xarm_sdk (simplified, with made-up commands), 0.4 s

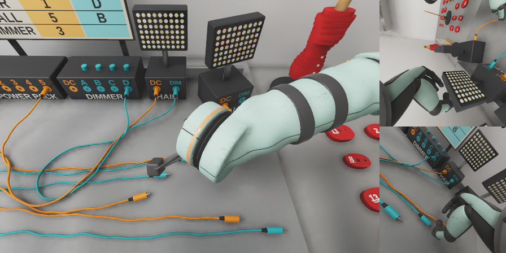R 455 -5 850, 1 0 -100, 99 11 1, 11, tips 15 23 90, 14 56 92, 5 36 62. L 675 101 1071, 57 6 -82, -11 99 -1, 8, tips 15 -24 91, 15 -54 91, 5 -36 63. Base. Head 0 34. Camera 245 2 1201, 61 0 -79, 0 -100 0
right.set_servo_cartesian([455.2, -4.9, 850.1, 179.7, -0.2, 96.2])
right.set_gripper_position(113)
right.move_thumb(14.8, 22.8, 90.1)
right.move_index(14.4, 55.8, 91.5)
right.move_middle(5.1, 36.5, 62.4)
left.set_servo_cartesian([674.6, 101.1, 1071.0, -179.3, 35.1, -173.3])
left.set_gripper_position(89)
left.move_thumb(14.9, -24.4, 90.6)
left.move_index(14.7, -54.5, 91.3)
left.move_middle(5.2, -36.4, 62.5)
base.move(0.0, 0.0, 0.0)
head.move(-0.1, 33.9)

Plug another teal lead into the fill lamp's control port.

right.set_servo_cartesian([454.7, -6.2, 845.9, 179.9, 0.3, 95.8])
right.set_gripper_position(116)
right.move_thumb(14.7, 22.7, 90.2)
right.move_index(14.1, 55.7, 91.4)
right.move_middle(5.5, 36.5, 62.0)
left.set_servo_cartesian([674.8, 101.7, 1070.5, -179.5, 35.1, -173.4])
left.set_gripper_position(86)
left.move_thumb(14.9, -24.2, 90.7)
left.move_index(14.6, -54.6, 91.4)
left.move_middle(5.2, -36.5, 62.0)
base.move(0.0, -0.1, 0.0)
head.move(-0.3, 33.8)
